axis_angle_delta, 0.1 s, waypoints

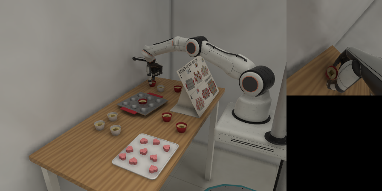R 810 -370 915, 0 0 -100, 22 -98 0, 39, tips 21 24 177, 21 107 178, 9 62 105, -14 57 93, -31 56 84. Base. Camera -13 1084 1558, 48 -77 -42, -86 -51 -4

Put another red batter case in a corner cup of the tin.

position: 0.0 0.0 -0.2; rotation: -0.61 -0.32 -0.72 0.3; gripper: 3.5; thumb: 0.0 0.3 0.0; index: 0.0 -0.3 0.0; middle: 0.0 0.0 -0.2; ring: 0.0 0.0 0.0; little: 0.0 0.0 0.0
base: 0.1 0.0 0.0
